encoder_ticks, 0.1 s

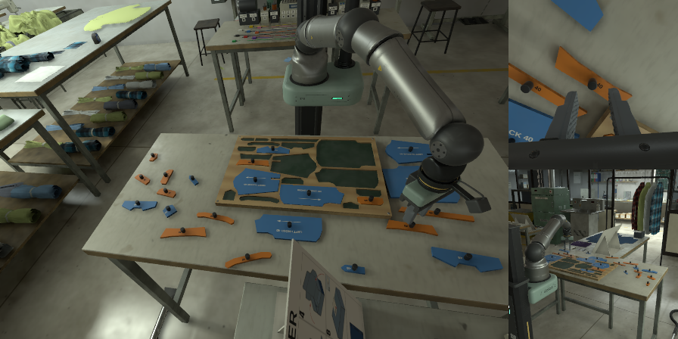R joints -18 66 12 47 -12 69 -9, 692 274 55, -1 0 -100, 59 -81 0, 33. Torso joints 523. Base. Camera 1103 19 616, -68 -21 -71, -18 98 -12
1842,2795,2187,2581,1915,2831,1947,33,523,0,0,2048

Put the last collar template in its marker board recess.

1835,2805,2181,2565,1914,2832,1962,33,523,0,0,2048
